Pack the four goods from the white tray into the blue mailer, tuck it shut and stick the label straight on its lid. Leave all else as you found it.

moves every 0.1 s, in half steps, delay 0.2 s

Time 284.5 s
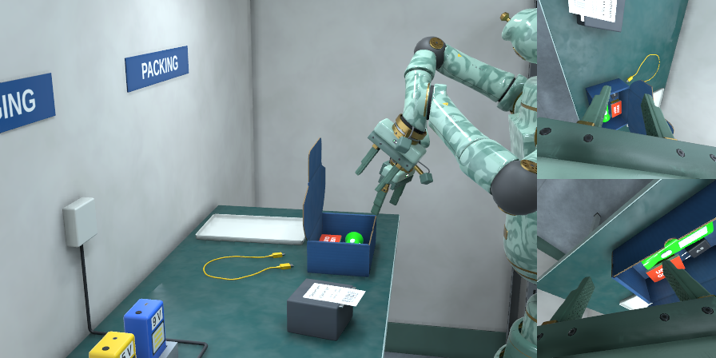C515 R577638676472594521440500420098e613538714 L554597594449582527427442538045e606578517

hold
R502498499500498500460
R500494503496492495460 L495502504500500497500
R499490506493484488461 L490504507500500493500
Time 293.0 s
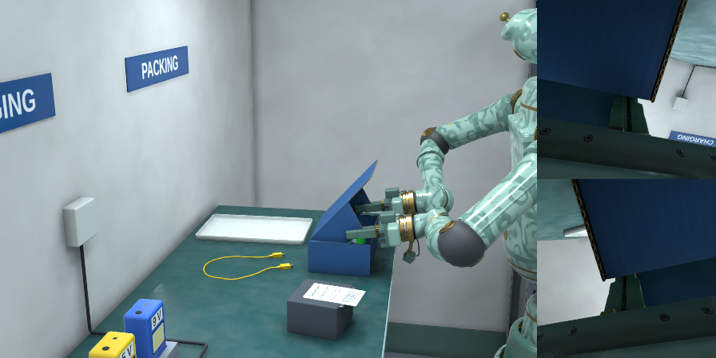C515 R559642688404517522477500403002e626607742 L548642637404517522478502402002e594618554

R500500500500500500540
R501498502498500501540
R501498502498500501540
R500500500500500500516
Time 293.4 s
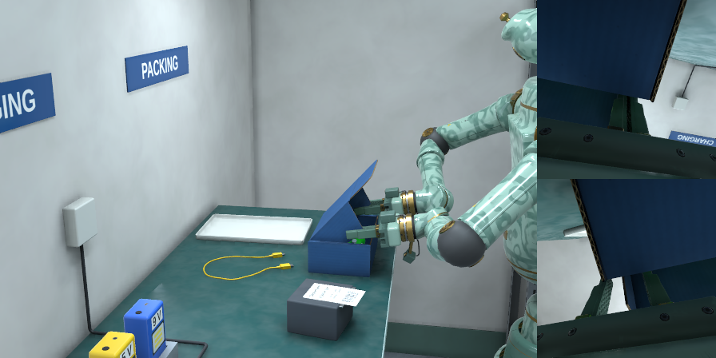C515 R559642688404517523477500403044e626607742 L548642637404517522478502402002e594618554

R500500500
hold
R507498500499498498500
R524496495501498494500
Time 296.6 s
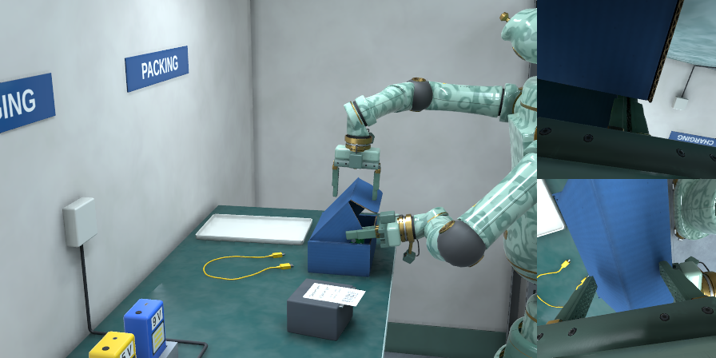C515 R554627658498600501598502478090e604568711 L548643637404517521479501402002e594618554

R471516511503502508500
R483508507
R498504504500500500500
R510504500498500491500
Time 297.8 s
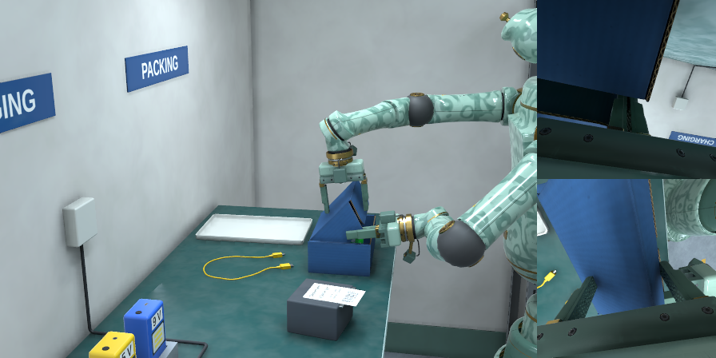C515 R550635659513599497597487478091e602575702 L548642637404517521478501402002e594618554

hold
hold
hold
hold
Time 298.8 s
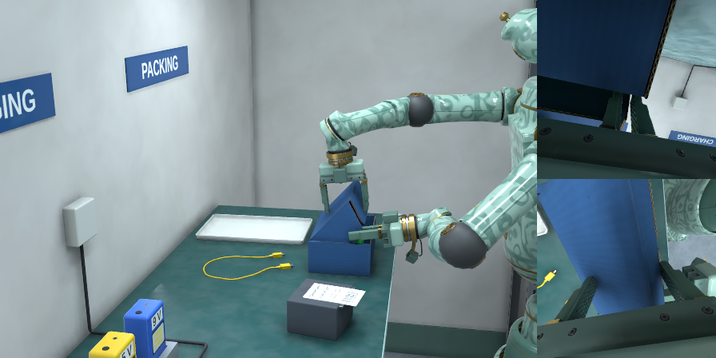C515 R550635659512599497597487478091e602575702 L551642636404517521478501402013e596619554

R504516502502498509500 L552500489e520518493
R504526502503496518500 L538500492
R505532504506496525500 L519498496
R505534504509498528500
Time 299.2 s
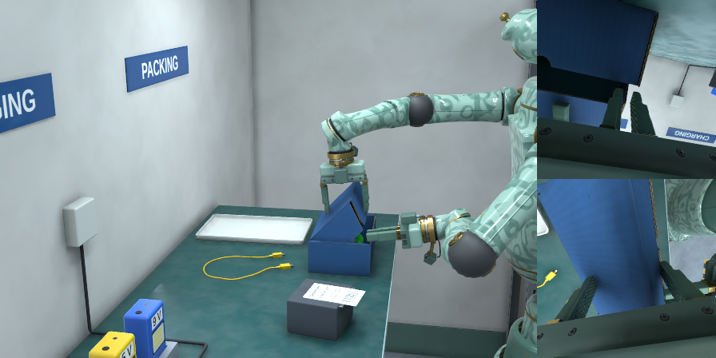C515 R550635659509600498597490478090e602575704 L562642634404518521478501402013e600623552

R507536502508500531500
R510532500503500525500 L500500500
R513522501500498507500
R514514499497498490500
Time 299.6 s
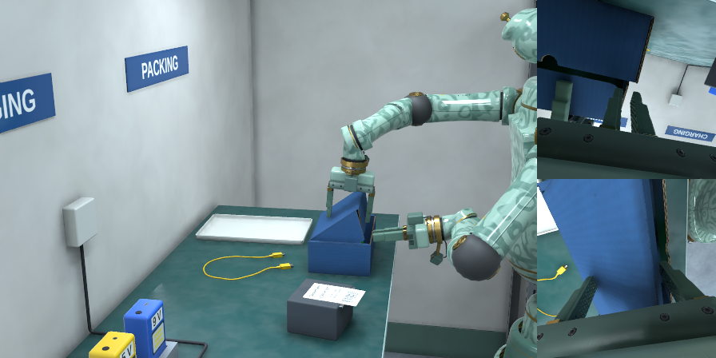C515 R551641660488599503597512480090e604576712 L564642633404517521479501402013e601624551

R514510499496500478500
R512506499495500476500
R509506498
hold
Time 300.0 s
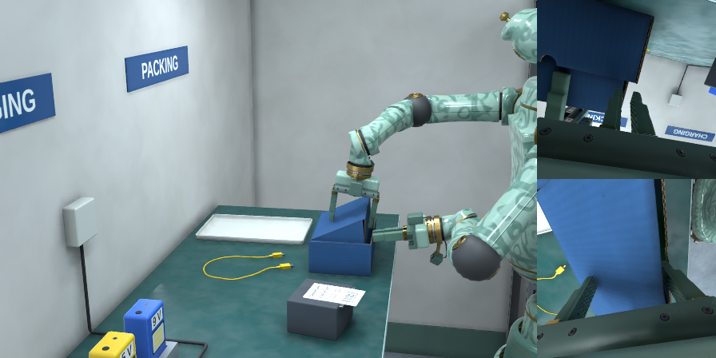C515 R553643659488599502597512481091e604577714 L564642633404517521479501402013e601624551

hold
R514510499502500499519 L501496482490502503523
R522514496501500502500 L500494460480504507500
R522520496 L499492431468506511500e497456438
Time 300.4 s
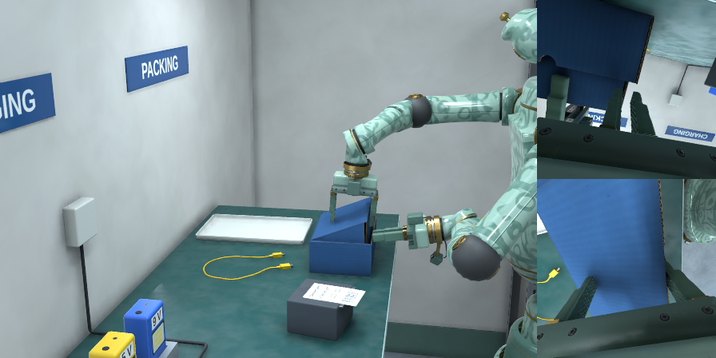C515 R553643659493600501598507480091e604578713 L564642633404517521479501402013e601624551

R515524497 L498492410459508515500e499436421
R510528500 L495496392450510520500e507422408
R507528500 L494500383445510520500e520416406
R503524500 L491506380443510520500e532416409
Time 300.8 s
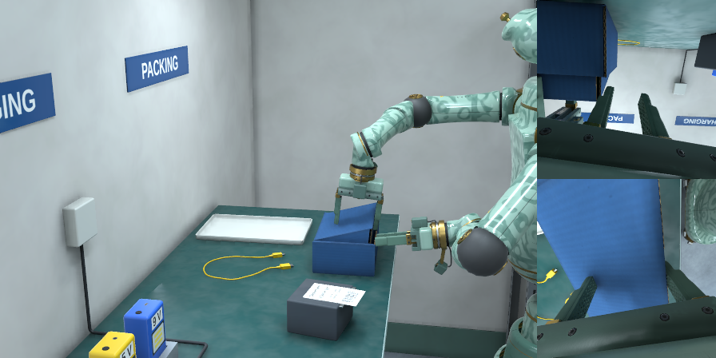C515 R556645659490599502598510481091e604578715 L564641620404515522475479405036e601615540

R501518502 L490508381444510521500e541420418
R501514502 L486512386445510520500e553432427
R501508502 L483514393445510520500e567448433
R501494502 L482514401444512521500e569460445
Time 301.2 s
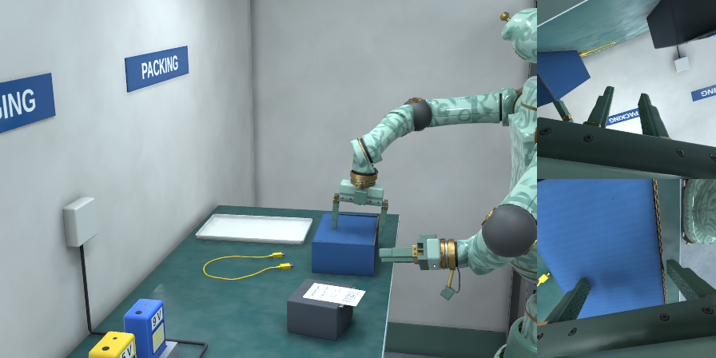C515 R557649659491600502598509481110e605580714 L563642596404510525474441424036e607598521

R501476502 L482516409445512523500e561470458
R501452502 L481512417445512523500
R503436500 L482512424447512522500
R503444500 L481510437449512522500
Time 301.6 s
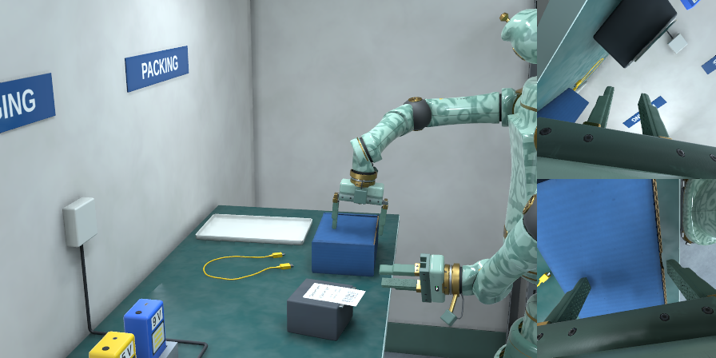C515 R557647659492600502598508481110e604579715 L559645575405506530480413455036e620589510

R502458499e500468500 L482510449455510520500
R500478500e499480498 L487506465468508514500
Re500492500 L491502477479504508500
L496500491488502504500
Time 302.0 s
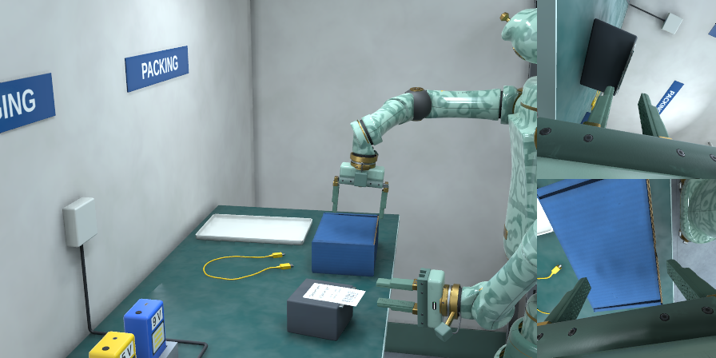C515 R557636659492600502598508480110e604572715 L556648562407503537493401491036e626585507

hold
hold
hold
hold
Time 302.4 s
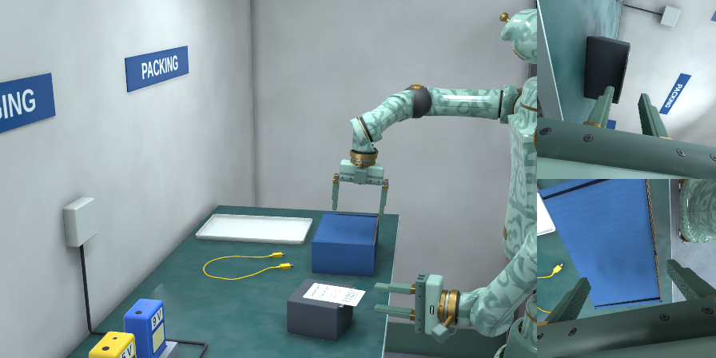C515 R557635659492600502598508480110e604571715 L554648559408504539496400502036e627584506

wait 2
R502502499
hold
R500500500
hold
L497500500500500500486
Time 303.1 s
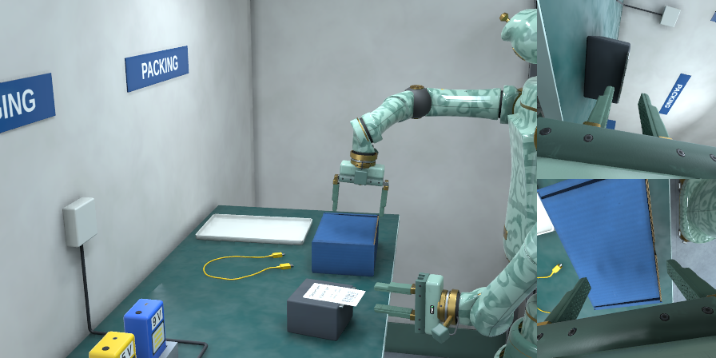C515 R557636659492600502598508480110e604571715 L554648559408504539496400502036e627584506

L486504505
L473506510
L466506515
L466504515
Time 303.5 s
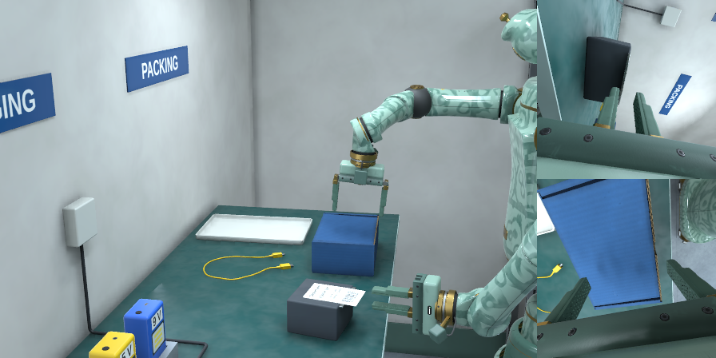C515 R557635659492600502598508480110e604571715 L552649560408504539496400501022e626585506

L469502513
L475500511
L486500505
hold
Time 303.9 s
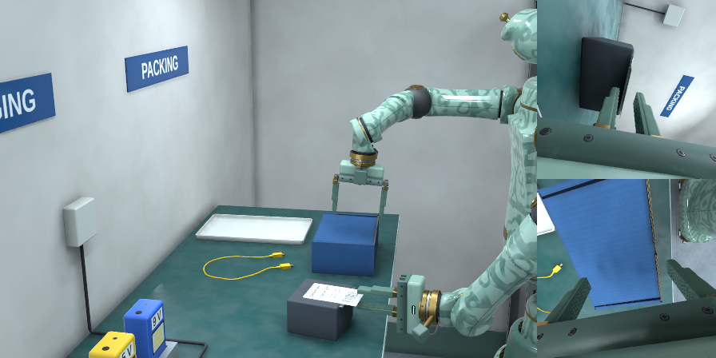C515 R557636659492600502598508480110e604571715 L545650562408504539497400501022e621587509

L500498500
hold
L501498502500500500495
hold
L502500499501500502495
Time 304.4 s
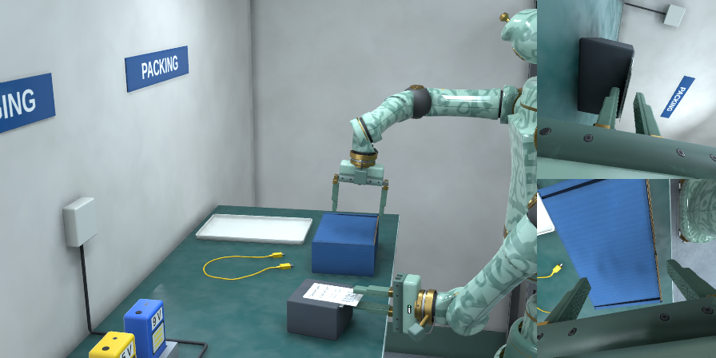C515 R557636659492600502598508480110e604571715 L544650563408504539496400502022e620588509

hold
L500500500500500500496
hold
L501498502500500500497
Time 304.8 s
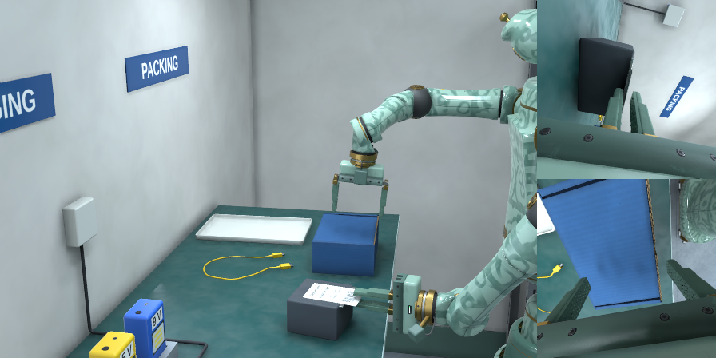C515 R557636659492600502598508480110e604571715 L544650563408503539497400501012e620588510

hold
hold
hold
R500498503504492502460 L507484500
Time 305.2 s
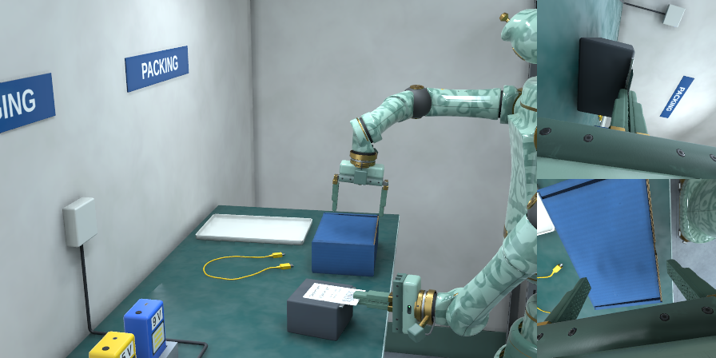C515 R557636659492600502598508480110e604571715 L544650563408503539497400501000e620588510

R495496504506480505460 L514468502
R492494506510468507460 L522458516498498501500
R487492509514458509470 L522456541498496501500
R483492510518450511500 L523462572498494501500e483498507
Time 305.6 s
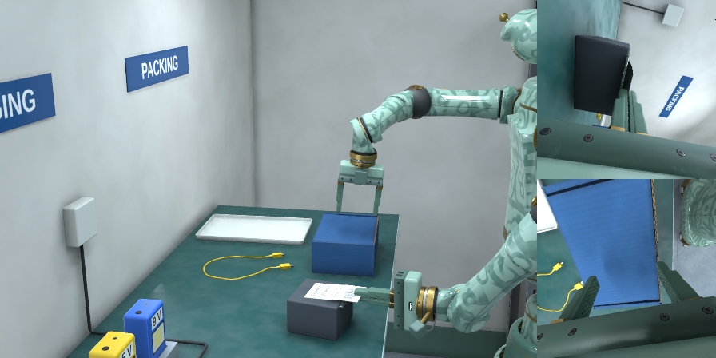C515 R556635659491600504599510487070e604571715 L545647563408504539497400501000e622586508

R481492511519448513500 L524468597500492503500
R483492510519446513500 L523472612500492503500
R482490509521446512500 L522480618498492501500
R482488509521446512500 L519484620501494502500
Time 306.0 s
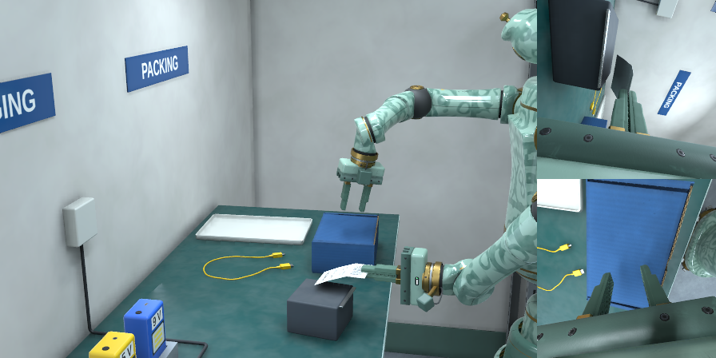C515 R553634661481598510596516522040e604572715 L550639576406503535498400502000e620586509

R480490507519444513500 L519488620501494502500e430562577
R480490510518446511500 L519490620e435564587
R482490509519446513500 L518492623500496500500e444568596
R480490507519446513500 L516498620502496499500e457572604
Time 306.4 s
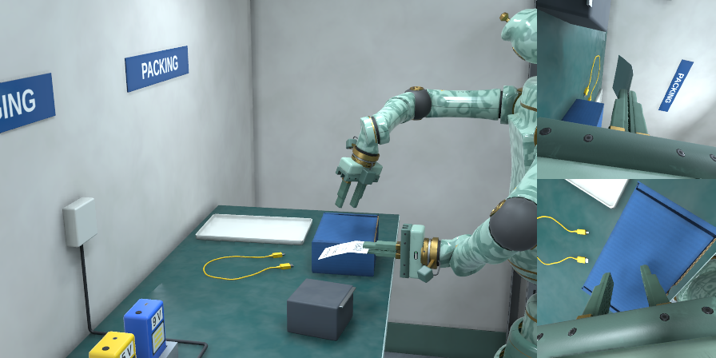C515 R549632663468594514578518559040e605573716 L554636600405502530498400502000e606597522

R482490506519444513500 L516498620502496499500e467570611
R482490506519444513500 L516500620502494499500e476568617
R482490506518446511500 L516500620500494500500e487562621
R484490505518450511500 L516500617500494500500e498552618
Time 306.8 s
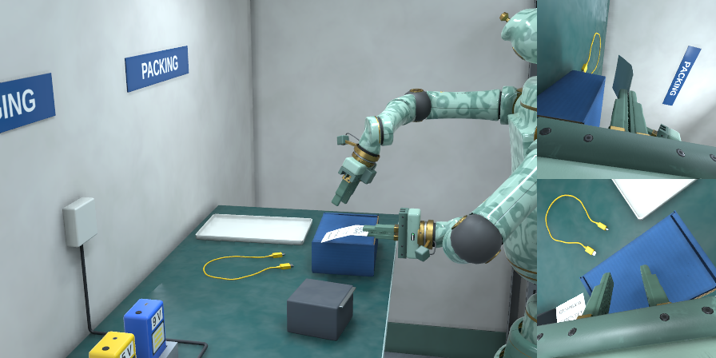C515 R545630664455589511547513587040e606575720 L557635626404502527498400502000e596612543

R487490502517456510500 L517500607500496497500e505540611
R491492502513466508500 L514500589500496497500e507530594
R494496502506478505500 L511500569e509520573
R497498500502488503500 L507498550500498500500e508510551
